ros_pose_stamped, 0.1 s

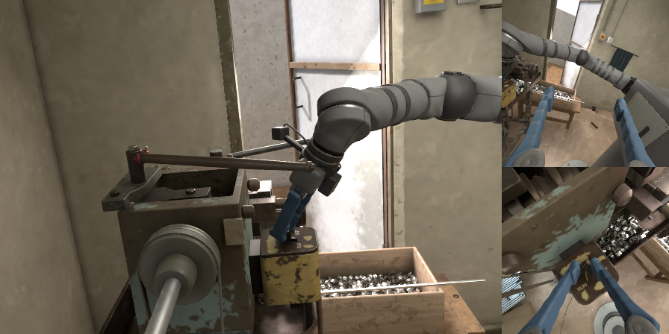R 735 -68 1073, 48 -17 -86, -34 -94 0, 22. L 334 119 1271, 4 -98 -18, -98 -7 18, 124. Camera 616 769 1450, 19 -94 -28, -98 -17 -9
right_pose: {position: {x: 0.7347, y: -0.0680, z: 1.0735}, orientation: {x: 0.951, y: -0.165, z: 0.257, w: 0.043}}
right_gripper: {position: 0.0216}
left_pose: {position: {x: 0.3343, y: 0.1193, z: 1.2710}, orientation: {x: 0.599, y: -0.479, z: 0.421, w: 0.485}}
left_gripper: {position: 0.1240}

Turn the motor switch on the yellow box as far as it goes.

right_pose: {position: {x: 0.7347, y: -0.0681, z: 1.0735}, orientation: {x: 0.951, y: -0.165, z: 0.257, w: 0.043}}
right_gripper: {position: 0.0511}
left_pose: {position: {x: 0.3343, y: 0.1192, z: 1.2710}, orientation: {x: 0.599, y: -0.478, z: 0.421, w: 0.485}}
